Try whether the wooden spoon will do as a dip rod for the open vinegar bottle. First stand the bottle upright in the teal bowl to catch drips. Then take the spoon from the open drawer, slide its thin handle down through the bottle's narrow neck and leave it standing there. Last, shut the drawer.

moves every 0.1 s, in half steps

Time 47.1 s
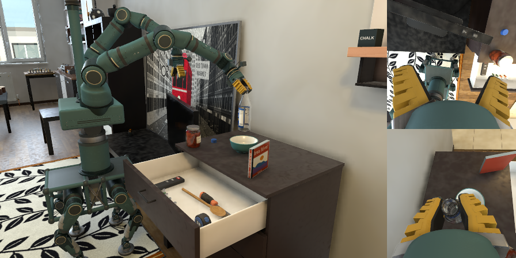C517 R565552589551571452431500427022e466489584 L476541657500600500545500411087e400457672

R489500420500528500500
R488506416500530500500
R490524432498526501500
R493546456500518500500
R495562481
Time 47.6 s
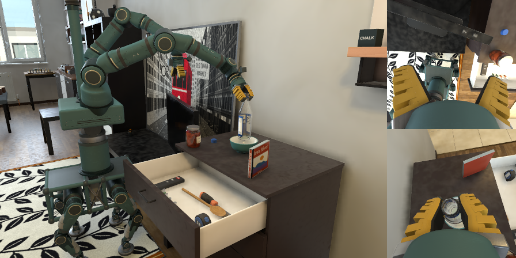C517 R563560572540571442417500444022e467492580 L476541657500600500545500411087e400457672

R498562494500502500500
R499550502
R499536502
R498526501
R500522500
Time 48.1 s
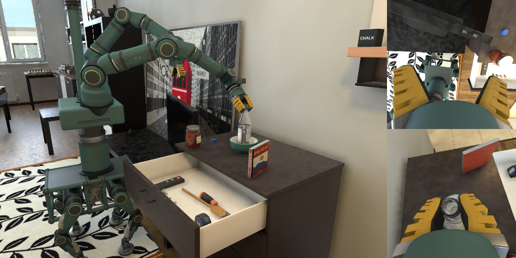C517 R563571572540571442417500444022e470499581 L476541657500600500545500411087e400457672

R500512500
hold
R498502501
hold
R500504500500500500540
R500504500500500500540
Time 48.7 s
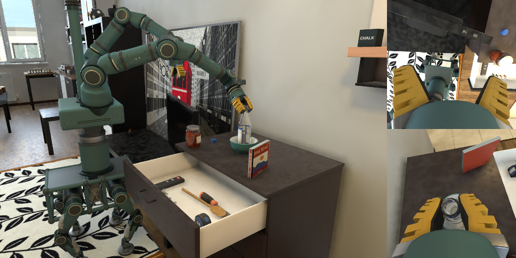C517 R563572572540571441417500444022e470500581 L476541657500600500545500411087e400457672

R500504500500500500540
R500504500500500500540
R500500500500500500526
R500498500
hold
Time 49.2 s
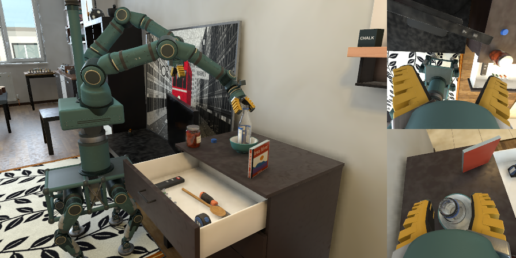C517 R562573572540571441417500444059e470500581 L476541657500600500545500411087e400457672

hold
hold
hold
R499496502
R490480515e495482495
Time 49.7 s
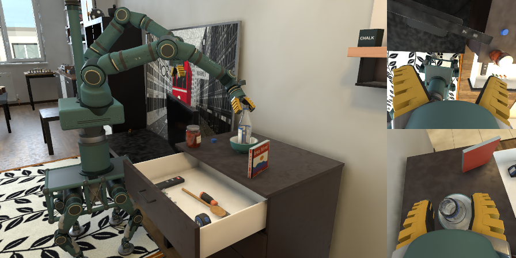C517 R562572572540571441417500444059e470499581 L476541657500600500545500411087e400457672

R477462531500500500460
R465450538502500501460
R456452530503500503460
R450484490505500505500
R449522447508498506500
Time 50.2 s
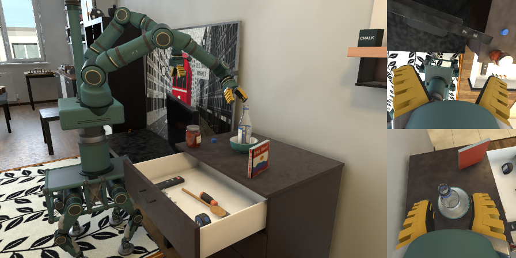C517 R554562579539572443418500443059e465486579 L476541657500600500545500411087e401457672

R455546423510498508500
R462552419510498508460
R463556417510498508469
R463556417510498508500
R464554418510498508500
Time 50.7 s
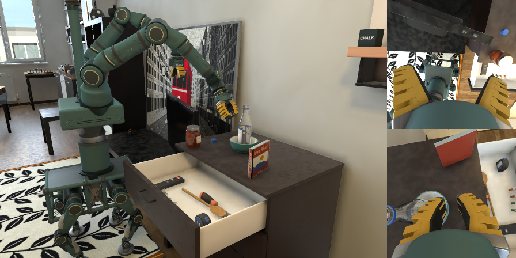C517 R543575558536579450419500442021e462483565 L476541657500600500545500411087e400457672

R464554418510498508500
R465556420510498508500
R467556424510498508500
R467562422510498508500
R466564424510498506500
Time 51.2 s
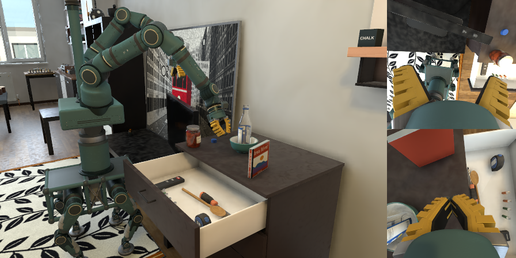C517 R532592534530586460420500440000e461487552 L476541657500600500545500411087e400457672

R469564430510498506500e496536447
R469568432508498508500e497548443
R469574432508498508500e496552447
R471576437510498508500
R473578437510498508500
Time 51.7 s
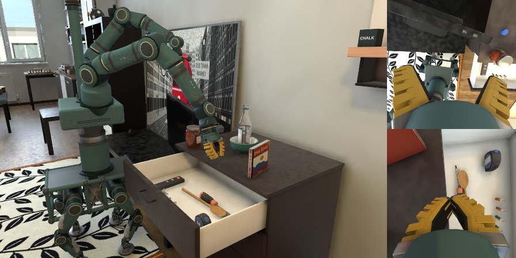C517 R524611516524591468421499439000e460500538 L476541657500600500545500411087e400457672

R474580441510498506500
R476576448508498506500
R481566458507498504500
R486550469505498503500
R490536478503498503500
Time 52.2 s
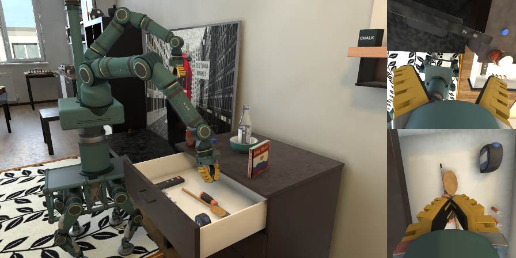C517 R518630503520595475422500437000e456518526 L476541657500600500545500411087e400457672

R497516490502500501500
R499504496
hold
hold
R500500500
hold
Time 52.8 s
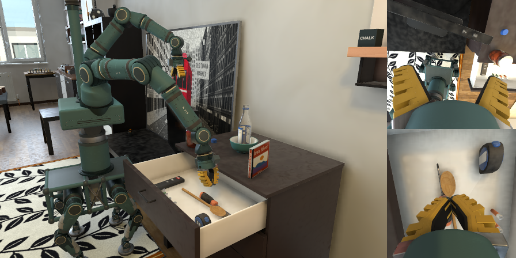C517 R517632501519595476422500437000e456521525 L476541657500600500545500411087e400457672

R505514495
R517538485
R525558477
R528568474
R524568481
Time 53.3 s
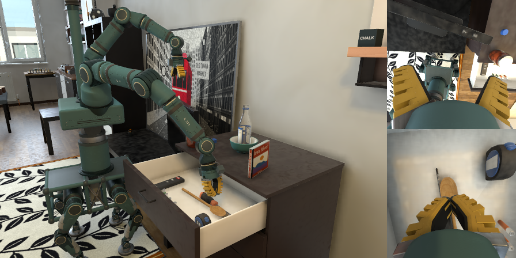C517 R522643497519595476422500437000e455537525 L476541657500600500545500411087e400457672

R518568491
R512558497
R506544500
R502530499
R500524500
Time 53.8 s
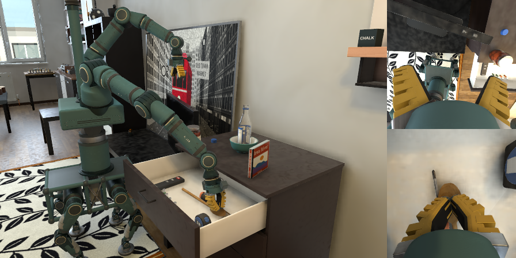C517 R525657496519595476422500437000e454558531 L476541657500600500545500411087e400457672

R495514497
R491506496
R483506490
R475504484
R472500480
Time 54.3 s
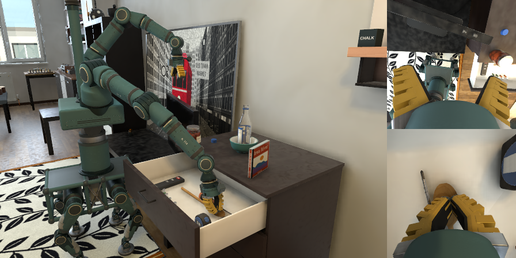C517 R522659494519595476422500437000e453557529 L476541657500600500545500411087e400457672

R475500482
R483490490502500501500
R491472498505500503500
R492466510508500508526
R483476523516500514500
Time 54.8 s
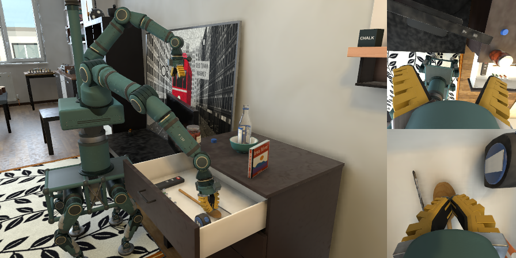C517 R517654492517596479422500437000e451549523 L476541657500600500545500411087e400457672

R474490536521500517500
R468496544524500521500
R470498543524500519500
R474500536518500512500
R481500524510500508500
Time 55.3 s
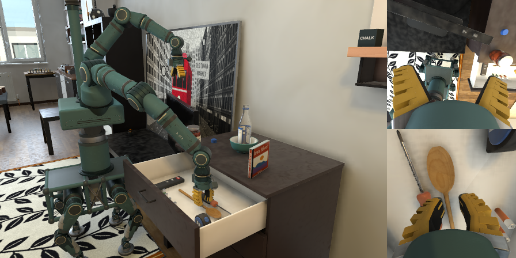C517 R510653503502600498422500437028e449546520 L476541657500600500545500411087e400457672

R492500510
hold
hold
R500500500
R505500495497500497472
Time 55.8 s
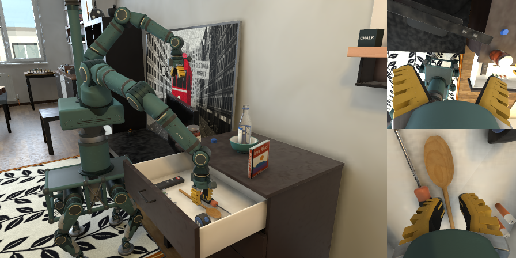C517 R509653504500600500422500437028e449546520 L476541657500600500545500411087e400457672

R513502486492500492500
R526504474484500488500
R535506462479500485500
R538512457476500481500
R533520462476500481500
